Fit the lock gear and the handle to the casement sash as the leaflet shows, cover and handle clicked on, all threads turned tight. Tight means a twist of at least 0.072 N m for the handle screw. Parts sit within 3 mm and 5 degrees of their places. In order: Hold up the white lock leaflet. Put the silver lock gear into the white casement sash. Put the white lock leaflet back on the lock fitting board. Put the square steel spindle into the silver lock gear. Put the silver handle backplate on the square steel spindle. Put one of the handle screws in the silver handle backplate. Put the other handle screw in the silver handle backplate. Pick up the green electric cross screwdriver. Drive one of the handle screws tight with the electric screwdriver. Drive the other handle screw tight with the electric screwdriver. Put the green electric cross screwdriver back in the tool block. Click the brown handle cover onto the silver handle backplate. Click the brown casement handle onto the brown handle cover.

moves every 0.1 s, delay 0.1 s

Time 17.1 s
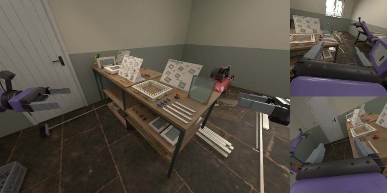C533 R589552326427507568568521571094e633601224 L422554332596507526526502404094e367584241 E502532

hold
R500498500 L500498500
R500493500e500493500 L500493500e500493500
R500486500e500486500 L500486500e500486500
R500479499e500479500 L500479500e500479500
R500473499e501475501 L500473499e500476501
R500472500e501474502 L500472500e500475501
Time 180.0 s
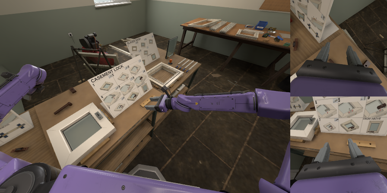C550 R506625340424553538544500590059e606551279 L327616354430571506510501600051e372578267 E508549

L508520559502520505500
L511521558502521505500
L513523557503521505500
L515525555503521505500e516517525
L517528553503521505500e517518524
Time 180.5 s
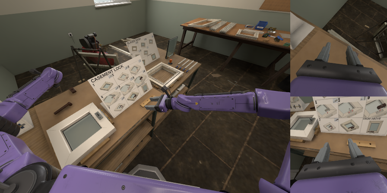C550 R506625340424553538544500590059e606551279 L332626381431565531540500591051e379583281 E508549

L518532549503520505500e518518522
L517533545503520504500e519518521
L514532535503517503500
L510530525503513503500
L506523514
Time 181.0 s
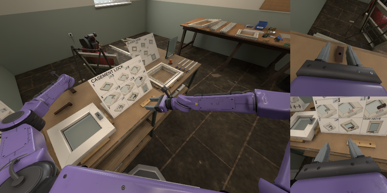C550 R506625340424553538544500590059e606552279 L339642399438560551564500577051e387591290 E508549

L503515507501504501500
hold
hold
hold
hold
hold
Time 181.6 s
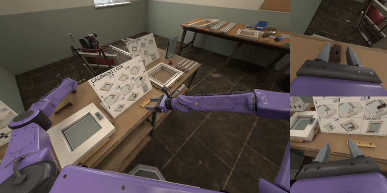C550 R506625340424553538544500590059e606551279 L339646401440559554567500575051e389593292 E508549

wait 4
L500500501
hold
hold
hold
L500502500
L499506500
L499512500
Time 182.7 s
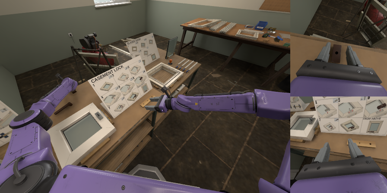C550 R506625340424553538544500590059e606551279 L339646402440559554567500575051e390594293 E508549

L499516500501499500500
L499518500
L499517500
L500512500
L500507500
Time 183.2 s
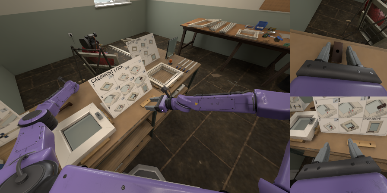C550 R506625340424553538544500590059e606551279 L339654402439558554566500575051e393597295 E508549

L500503499
hold
hold
L500500500
L500500500500500500460
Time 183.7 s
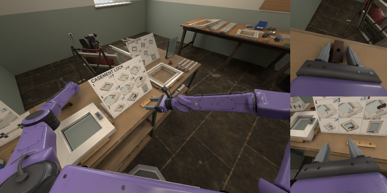C550 R506625340424553538544500590059e606551279 L339655402439558554566500575051e394597295 E508549

L501500500500500500460
L500500500500500500460
hold
hold
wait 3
L501496499
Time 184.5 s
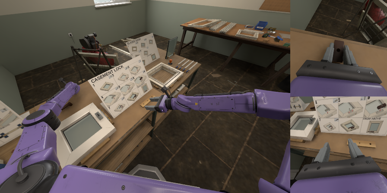C550 R506625340424553538544500590059e606551279 L339655402439558554566500575032e394597295 E508549

L502491498
L504483493
L508477487
L512473480
L515474476
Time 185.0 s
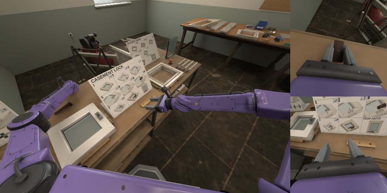C550 R506625340424553537544500590059e606551279 L341647397439558554566500575032e385592288 E508549

L513479479
L510486484
L505493492
hold
hold
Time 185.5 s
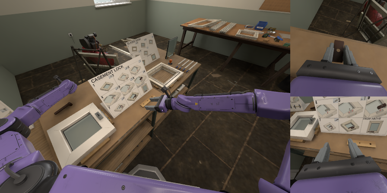C550 R506625340424553538544500590059e606551279 L345641391439558554566500575032e379588280 E508549

hold
B500500505
B500500518
L499500499 B500500536
R498500500 B500500552
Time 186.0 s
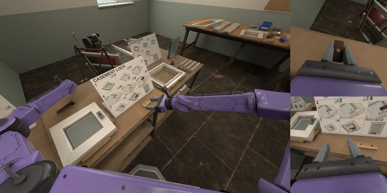C550 R506625340424553538544500590059e605551279 L345641391439558554566500575032e378588280 E508549

L497501498 B500500560
R497500499 B500500559
B500500549
B500500534
R503500500 B500500516
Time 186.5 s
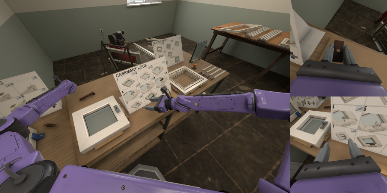C550 R506625340424553538544500590059e608552278 L345642391439559554566499575032e380588281 E508549

R504500501 L503499502
hold
hold
hold
R499499499
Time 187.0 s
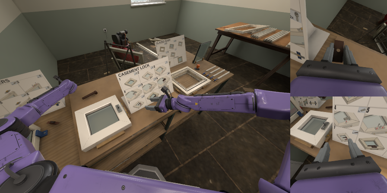C550 R506625340424553538544500590059e606551279 L345641391439558554566500575032e379588280 E508549

hold
hold
hold
L507499497
L516497493500501500500
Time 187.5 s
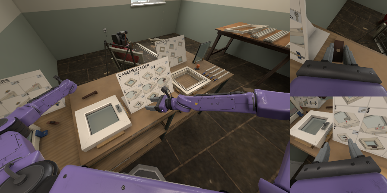C550 R506625340424553538544500590059e606551279 L346641391439558554566500575032e379588280 E508549

L531495487500502500500
L543492482500503500500
L553491479500504500500
L557490478500504500500
L558489479499504500500
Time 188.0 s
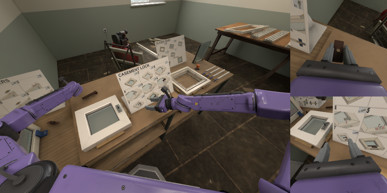C550 R506625340424553538544500590059e606551279 L366638383442558557570499572032e375584274 E508549

L559489479499504500500
L559488479499504500500
L559488478500504500500
L558488477500504500500
L558489476500503500500e503505506
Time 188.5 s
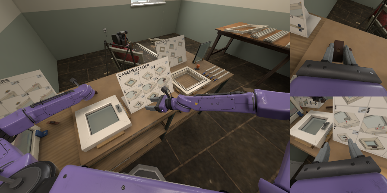C550 R506625340424553538544500590059e606551279 L393632373446558561574500567032e374583273 E508549

L558489475499503500500e505504511
L558490474499504500500e507506513
L557490474500504500500e509503517
L557491472500504500500e511503520
L557492471500504500500e514502524
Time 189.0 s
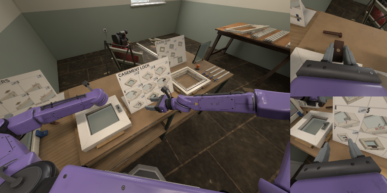C550 R506625340424553538544500590059e606551279 L416628362449558564578499563032e377585277 E508549

L557493470499504500500e518503528
L556494470499504500500
L556497469499504500500
L555500468500504500500
L552505468500504500500
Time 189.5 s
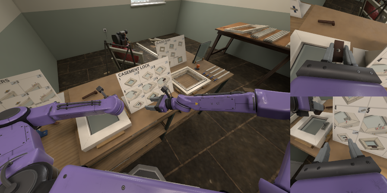C550 R506625340424553538544500590059e606551279 L442625348454558567582500557032e385585289 E508549

L544511473
L534515480499502500500
L521515488
L510512494e511500508
L503507498500501500500
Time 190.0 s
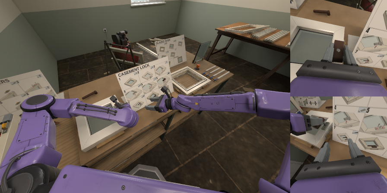C550 R506625340424553538544500590059e606551279 L458630338456558568584500554032e399583303 E508549

hold
hold
hold
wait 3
L498500503
L495500506
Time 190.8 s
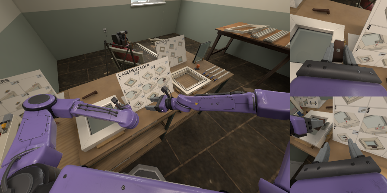C550 R506625340424553538544500590059e606551279 L459631338457558569584500554032e401583304 E508549

L492500511500499500500
L489500515
L489501516
L491503513
L495506508500500500500
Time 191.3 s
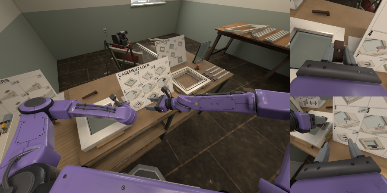C550 R506625340424553538544500590059e606551279 L455631344456558568584500554032e396586300 E508549

L498509504
L500511501
L500512500
L500512500
L500511500
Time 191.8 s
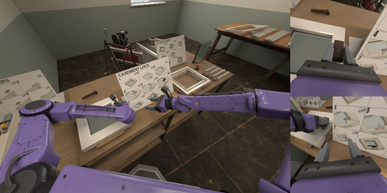C550 R506625340424553538544500590059e606551279 L454635345456558568584500555032e396588300 E508549

L500508500
L500506499
hold
hold
hold
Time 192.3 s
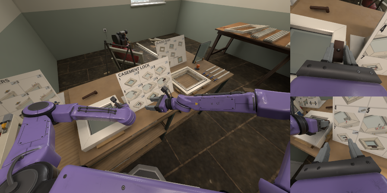C550 R506625340424553538544500590059e606551279 L454639345456558568584500555032e396590300 E508549

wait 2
L500501500
L500502500
L500504500
L500506500
L500507500
L500508500
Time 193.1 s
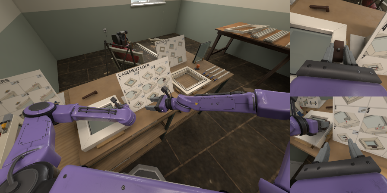C550 R506625340424553538544500590059e606551279 L454640345456558569584499555032e397590300 E508549

L500509500
L500509500
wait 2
L500507500
L500506500
L500503500
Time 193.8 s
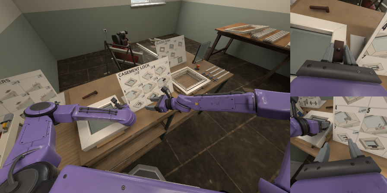C549 R506625341424553538544500590059e606551280 L454641346455557569584499555032e397591301 E508549

L500500500
L500498500
L500497500
hold
hold
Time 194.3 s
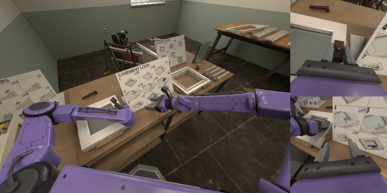C550 R506625340424553538544500590059e606551279 L454640345456558568584500555032e397590299 E508549

L501496499
hold
L501497499
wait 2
L501499499
L501500499
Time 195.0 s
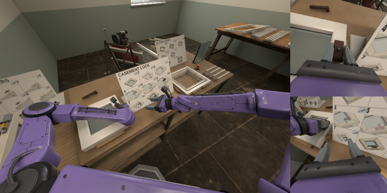C550 R506625340424553538544500590059e606551279 L454640345456558568584499555032e397590299 E508549

hold
L501500499
hold
L501499499500500500516
hold
hold
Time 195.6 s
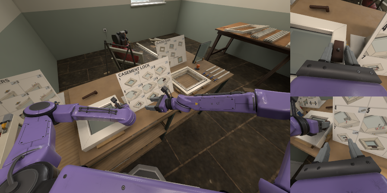C550 R506625340424553538544500590059e606551279 L454640345456558568584500555048e397590300 E508549

L500501499
hold
hold
hold
L500496500
L499490500
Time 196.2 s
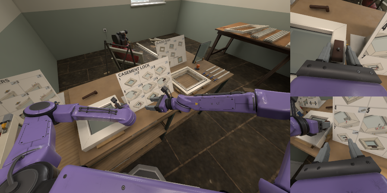C550 R506625340424553538544500590059e606551279 L454640345456558568584500555048e397590300 E508549

L497483502500502499500
L495478504499504499500
L489478510499509499500
L483481516498514499500
L477487521498518499500
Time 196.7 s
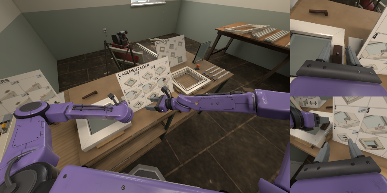C550 R506625340424553538544500590059e606551279 L451632348462560571588500548048e389587293 E508549

L474492524498520499497
L472496525498521499500
L473498525497521499500
L473500525497521499500
L472501525497521499500
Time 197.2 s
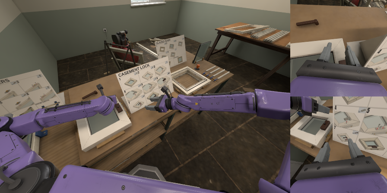C550 R506625340424553538544500590059e606551279 L440629359485563576598500519045e375583274 E508549

L472502524497521499500
L472502524497521499497
L472503523498521500500
L472504523498521500500
L473505522498520500500
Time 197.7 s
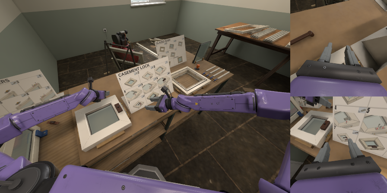C550 R506625340424553538544500590059e606551279 L427630370511567573599500485042e371579263 E508549

L473505522498519500500
L474506521498519501500
L474506521498519501500
L474507521498520501500
L474508521498520501500
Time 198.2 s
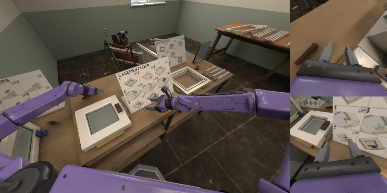C550 R506625340424553538544500590059e606551279 L414633380532570564590500456042e372580267 E508549

L473509521498521501500
L473511521498521502500e516513532
L474514520498521502500
L476517518498520502500
L480518515499517502500
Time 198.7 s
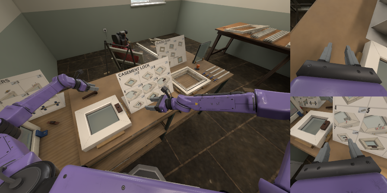C550 R506625340424553538544500590059e606552279 L403638389548573549573499431042e378585279 E508549

L485519511500512502500
L491517506500507502500
L495512502
L498506500
hold
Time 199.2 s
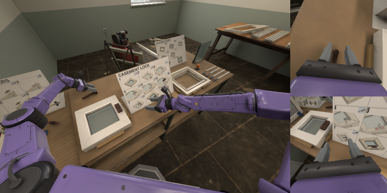C550 R506625340424553538544500590059e606552279 L397646393555574539559499419042e388589292 E508549

hold
L500500500
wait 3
L500502500
L500506501
L500511502
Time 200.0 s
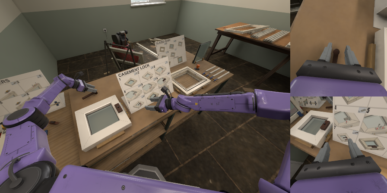C550 R506625340424553538544500590059e606551279 L397647393554574539559500419042e388589292 E508549

L499515503500501500500
L499517502
L500517501
L500513501
L500508500
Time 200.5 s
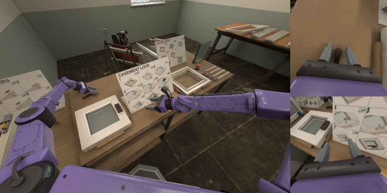C550 R506625340424553538544500590059e606551279 L397654394554574539558500419042e393593296 E508549

L500503500
L500501500
hold
hold
hold
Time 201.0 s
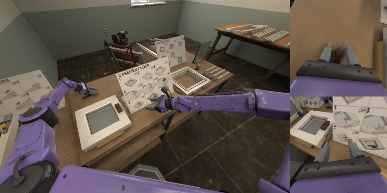C550 R506625340424553538544500590059e606551279 L396655394554574539558500419042e394594296 E508549

L500500500501500500460
L500500500501500500460
L500500499500500500472
L500500500
hold
hold
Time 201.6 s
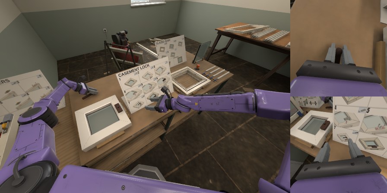C550 R506625340424553538544500590059e606551279 L396655394554574539558500419023e394594296 E508549

hold
L501496499500499500500
L502491498500498500500
L505483496500495500500
L509477492500491500500
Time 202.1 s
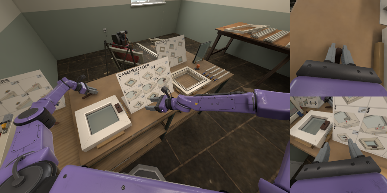C550 R506625340424553537544500590059e606551279 L397653394553574540560500420023e390592293 E508549

L516474486499487501500
L522475480499483501500
L527477477499481501500
L530478475499480500500
L531480474498479500500
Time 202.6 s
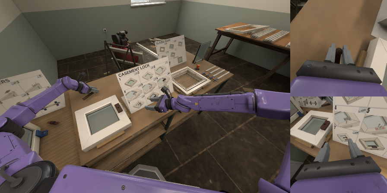C550 R506625340424553537544500590059e606551279 L407642386539576552580501439023e376583275 E508549

L531482474498479500500
L532484474498479500500
L532485474498480500500
L532485473498479500500
L531486473498479500500
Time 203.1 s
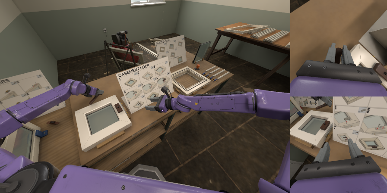C550 R506625340424553537544500590059e606551279 L419635374522577559594500466023e372580267 E508549

L531487473498478500500
L530489472498478500500
L530489472498478500500
L531490471498479500500
L531491471498479500500e513506527
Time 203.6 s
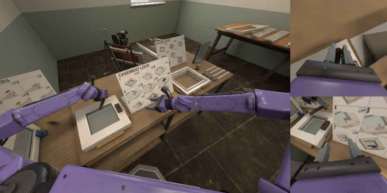C550 R506625340424553538544500590059e606551279 L435628360499579561600500502023e373579270 E508549

L532493470497478500500
L532495470497478500500
L532496470497478500500
L532500470497479500500
L531504471497480500500
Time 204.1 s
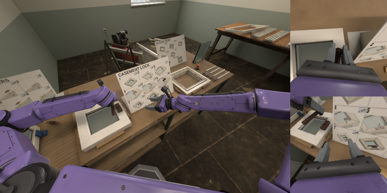C550 R506625340424553538544500590059e606551279 L450625346479581556593499536023e382580286 E508549

L526509475497483500500
L520513481498486500500
L512514489
L506511494499496500500
L501507498
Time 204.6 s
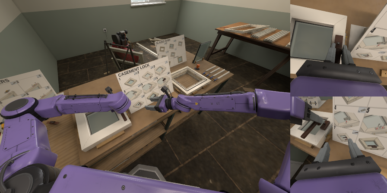C550 R506625340424553538544500590059e606551279 L458630339470582549585500553023e391581297 E508549

L500503499
hold
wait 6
L499500502
L497500505
L493500510
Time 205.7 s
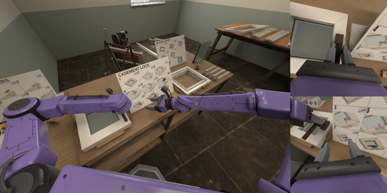C550 R506625340424553538544500590059e606551279 L458631339469582548585500553023e392581297 E508549

L491500513
L490500514
L491501513e496506495
L494503510e498505497
L497505506e499506498
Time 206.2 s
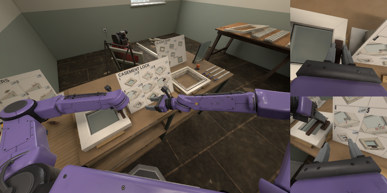C550 R506625340424553538544500590059e606551279 L454632345469582548585500553023e390583295 E508549

L499506503e499503499
L500507500
L500506499
L501504499
hold
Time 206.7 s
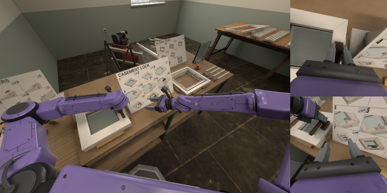C550 R506625340424553538544500590059e606551279 L453635346469582548585500553023e390584295 E508549

hold
L500500500
hold
hold
L500501500
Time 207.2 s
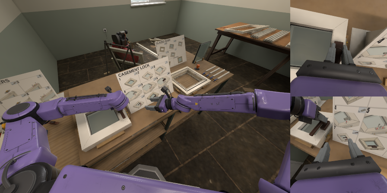C550 R506625340424553538544500590059e606551279 L453635346469582548585500553023e390585295 E508549

L500502500
L500504500
L500505499
L500507499
L500507499
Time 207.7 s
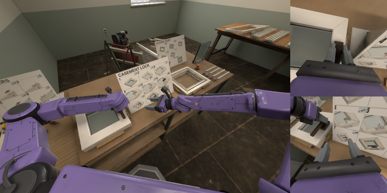C550 R506625340424553538544500590059e606551279 L453637346469582549585500553023e390585295 E508549

L500509499
L500511499
L500511499
L500511499
hold
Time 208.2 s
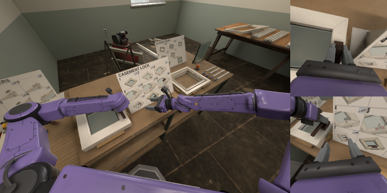C549 R506625340424553538544500590059e606552280 L454638346469581550585500553023e390586296 E508549

hold
L499508499
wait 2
L499506499
L499504499
L499502499
L499499499
